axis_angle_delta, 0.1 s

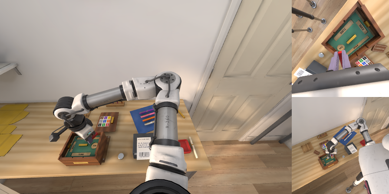R 429 369 145, 1 0 -100, 24 97 0, 11. Base. Camera 250 25 654, 72 22 -65, 30 -96 0

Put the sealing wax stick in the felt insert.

position: -2.4 4.4 -0.1; rotation: 0.00 0.00 1.00 15.3; gripper: 0.8
base: 0.0 0.0 0.0
